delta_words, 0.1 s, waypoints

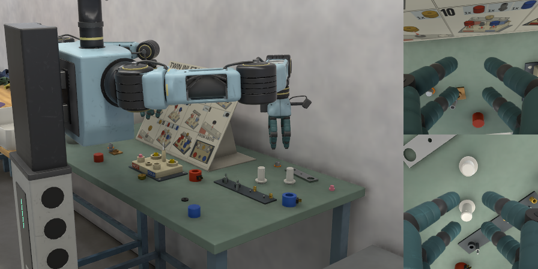R 222 452 1535, 4 100 0, -4 0 -100, 21, tips 19 -18 131, 19 19 131, -19 19 131, -19 -19 131. L -184 447 1882, 0 100 0, 51 0 -86, 26, tips 19 21 131, 19 -21 131, -19 -21 131, -19 21 131. Base. Camera 1354, 0 27 96, 100 1 0

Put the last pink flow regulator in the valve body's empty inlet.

R right 118 down 10 near 33 tipright 2 open 1t500500500i500500500m500500500r500500500 L right 0 tipaway 0 close 1t500500500i500500500m500500500r500500500 B500500500
